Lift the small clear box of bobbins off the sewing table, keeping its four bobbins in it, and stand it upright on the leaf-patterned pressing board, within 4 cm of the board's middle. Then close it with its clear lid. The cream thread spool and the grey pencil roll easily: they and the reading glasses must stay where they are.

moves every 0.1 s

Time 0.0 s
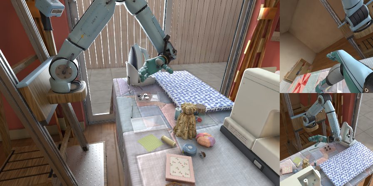C526 R523555404516516403401505485096t515488623i521606624m504606625r487607622l472604602e481478453

R499499500
R499497500
R499494500e500495499
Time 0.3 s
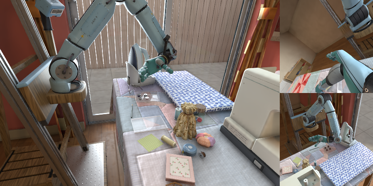C526 R523555404516516403401505485096t515488623i521606624m504606625r487607622l472604602e481478453

R498488500e499490499
R498482500e499484498
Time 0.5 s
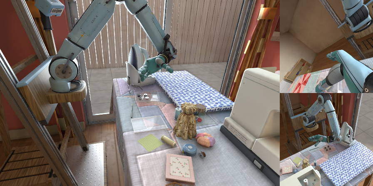C526 R523554404516516403401505485096t515488623i521606624m504606625r487607622l472604602e480477452

R498476500e498479498
R498471499e496475498
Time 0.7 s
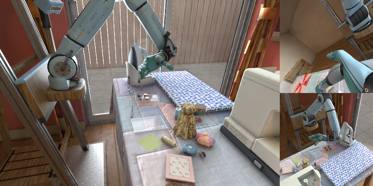C526 R523551404516516403401505485096t515488623i521606624m504606625r487607622l472604602e480473452

R498467499e495472498
R498467500e495472498
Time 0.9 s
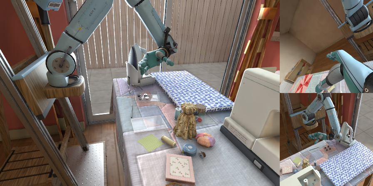C526 R523547404516516403401505485096t515488623i521606624m504606625r487607622l472604602e479469452

R499468500e496473498
R499470500e497474499
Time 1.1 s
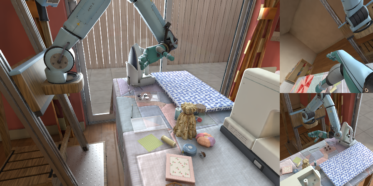C526 R523540404516516403401505485096t515488623i521606624m504606625r487607622l472604602e478465451

R499471500e498474499
R499471500e498474499
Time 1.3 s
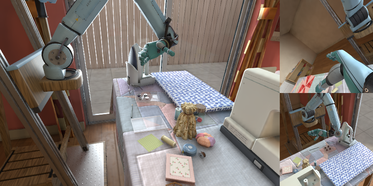C526 R523536404516516403401505485096t515488623i521606624m504606625r487607622l472604602e478460451

R499472500e498475499
R499473500e498476500
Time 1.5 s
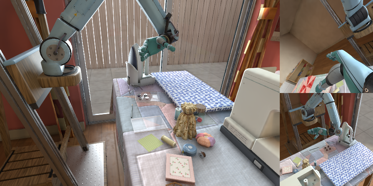C526 R523531404516516403401505485096t515488623i521606624m504606625r487607622l472604602e478456451

R499473500e498476500
R499472500e498475500
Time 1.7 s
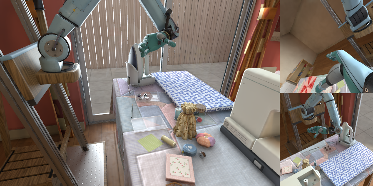C526 R523528404516516403401505485096t515488623i521606624m504606625r487607622l472604602e477452451

R499470500e497474499
R499471500e498474499
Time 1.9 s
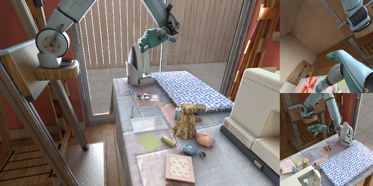C526 R523523404516516403401505485096t515488623i521606624m504606625r487607622l472604602e477448451

R499471500e498474499
R499471500e498474499
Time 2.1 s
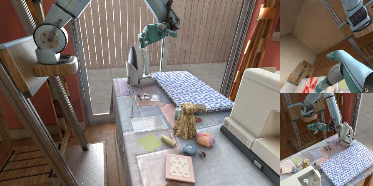C526 R523518404516516403401505485096t515488623i521606624m504606625r487607622l472604602e477444451

R499471500e498474499
R499470500e497474499
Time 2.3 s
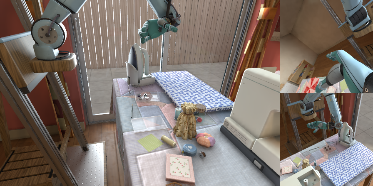C526 R523515404516516403401505485096t515488623i521606624m504606625r487607622l472604602e476440451

R499472500e498475500
R499472500e498475500
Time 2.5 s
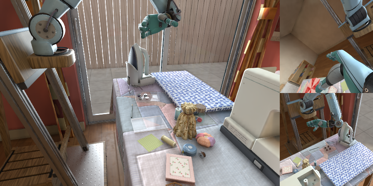C526 R523510404516516403401505485096t515488623i521606624m504606625r487607622l472604602e476436450

R499471500e498475500
R499471500e498475499
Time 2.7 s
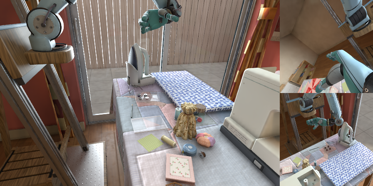C526 R523505404516516403401505485096t515488623i521606624m504606625r487607622l472604602e476432450

R499472500e498475499
R499476500e500477500
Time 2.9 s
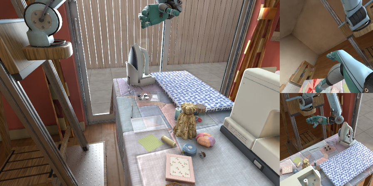C526 R523500404516516403401505485096t515488623i521606624m504606625r487607622l472604602e475428450

R499481500e502481500
R500487500e502487500
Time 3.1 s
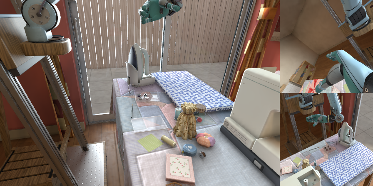C526 R523497404516516403401505485096t515488623i521606624m504606625r487607622l472604602e475424450

hold
hold
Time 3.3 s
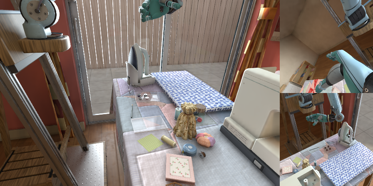C526 R523496404516516403401505485096t515488623i521606624m504606625r487607622l472604602e476423450

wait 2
R498499500
R499501499500500499500
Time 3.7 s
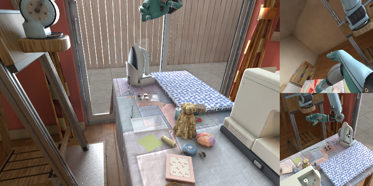C526 R523495404516516403401505485096t515488623i521606624m504606625r487607622l472604602e476423450

R500505497501499498500
R502511495502498496500
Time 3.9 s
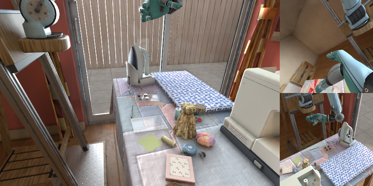C526 R523496404516516403401506485096t515488623i521606624m504606625r487607622l472604602e476423450

R503517492504496494500
R504523490505495492500
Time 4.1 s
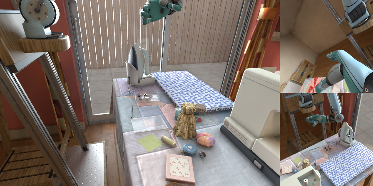C526 R524498402518517403402508483096t515488623i521606624m504606625r487607622l472604602e476423450

R505529487506495490500
R506535486508494488500
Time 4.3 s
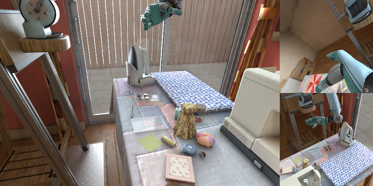C526 R525502401521519404403512481096t515488623i521606624m504606625r487607622l472604602e477423449

R506541486509494486500
R506546486512494484500
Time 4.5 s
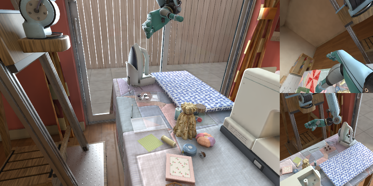C526 R527510398527522406405522478096t515488623i521606624m504606625r487607622l472604602e478424448

R506551487514494483500
R506556488516494482500
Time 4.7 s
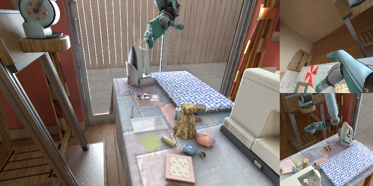C526 R528518396532525409408532477096t515488623i521606624m504606625r487607622l472604602e479425447

R505560491518495481500
R504563495520496480500
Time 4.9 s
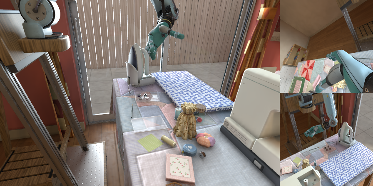C526 R529525395536529411411540477096t515488623i521606624m504606625r487607622l472604602e481426445

R502564500523498479500e507506490
R500564504525500479500
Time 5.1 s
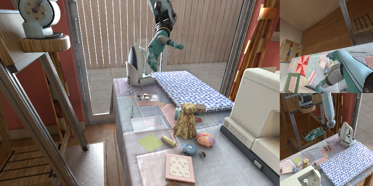C526 R530538394543535417419555482096t515488623i521606624m504606625r487607622l472604602e482427443

R497564509527502480500
R494563515529503480500
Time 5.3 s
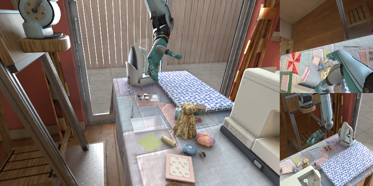C526 R531549395546541422426566491096t515488623i521606624m504606625r488607622l472604602e483428442

R492561521531505481500
R489557527533507482500
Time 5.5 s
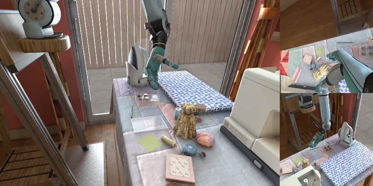C526 R530560398550548428433575504096t515488623i521606624m504606625r488607622l472604602e485430440

R486552531534509484500
R484546536535511485500
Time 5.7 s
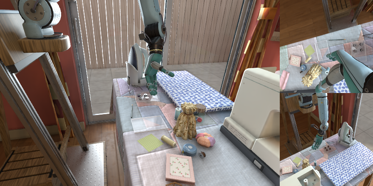C526 R528569403551556435441578522096t515488623i521606624m504606625r488607622l472604602e486431438

R482540539536512487500
R481532542536514489500
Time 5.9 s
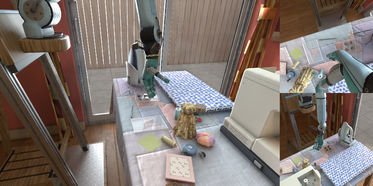C526 R526575408552562441447577536096t515488623i521606624m504606625r488607622l472604602e487432436

R481525544536514491500e506506475
R480518544535515493500e506507477
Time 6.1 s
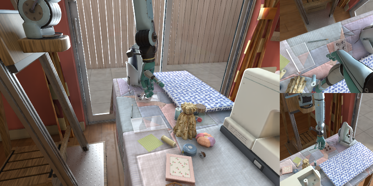C526 R522582417551572453457569558096t515488623i521606624m504606625r488607622l472604602e488433433

R480512545535515495500e506507481
R480506543533514496500e505507482
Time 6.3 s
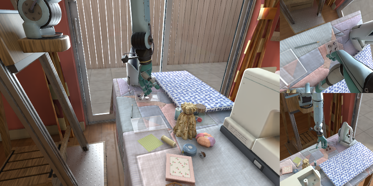C526 R519585424550578463465557574096t515488623i521606624m504606625r488607622l472604602e489434430

R482500540532514497500e505507483
R483496537530513498500e504506484
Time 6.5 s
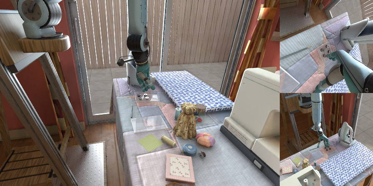C526 R516586431549583473472544586096t515488623i521606624m504606625r488607622l472604602e490435428

R485492533527512499500e504506486
R486490530525511500500e503506488
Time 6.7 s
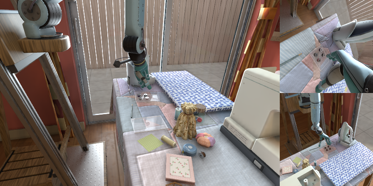C526 R514585437547586483479529593096t515488623i521606624m504606625r487607622l472604602e491436425

R488489526522510500500e503505489
R490489522519508501500e503505491
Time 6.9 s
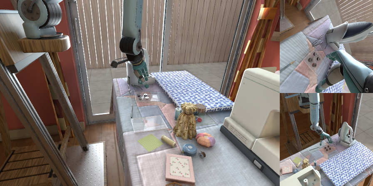C526 R511583442546588492485517597096t515488623i521606624m504606625r487607622l472604602e491437424

R492490517515507501500e502504493
R494491513512505501500e501503493
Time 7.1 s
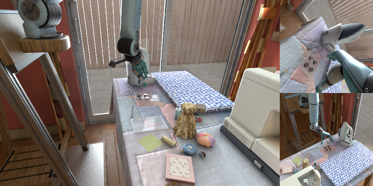C526 R510582446545589498489508599096t515488623i521606624m504606625r487607622l472604602e491437423

R495493509508504500500e501503496
R497495505505502500500e500502496
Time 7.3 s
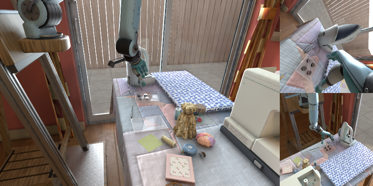C526 R509581447545589501491503600096t515488623i521606624m504606625r487607622l472604602e492437422

Re500501498
R499499501
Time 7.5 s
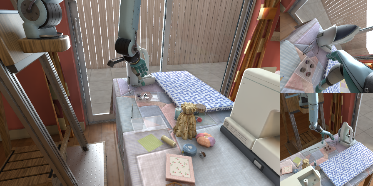C526 R509580448545589503492500600096t515488623i521606624m504606625r487607622l472604602e492438421

hold
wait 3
R498499500
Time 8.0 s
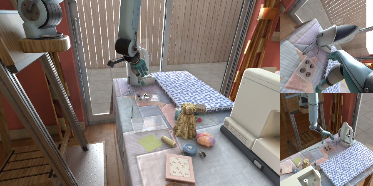C526 R509580448545589503492500600096t515488623i521606624m504606625r487607622l472604602e492438421

R498498500
hold
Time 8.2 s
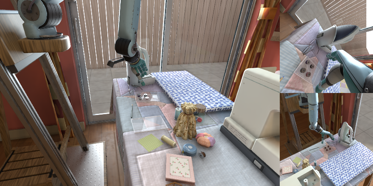C526 R509580448545589503492500600096t515488623i521606624m504606625r487607622l472604602e492438421

hold
hold
R502506501
